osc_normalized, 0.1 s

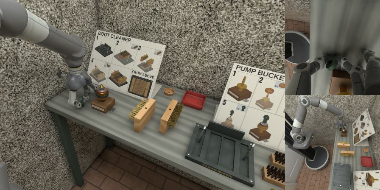R 570 310 23, 0 0 -100, 99 15 0, 15, tips 0 -23 174, 30 95 176, 0 15 177, -30 95 176. Base. Camera 106 -239 586, 72 35 -60, 47 -88 6

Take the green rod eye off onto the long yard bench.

[0.000, 0.000, 0.000, 0.000, 0.000, 0.000, 0.97, 0.000, -0.039, 0.013, 0.000, 0.000, 0.000, 0.000, 0.069, 0.025, 0.000, 0.000, 0.000, 0.000, 0.000, 0.000]
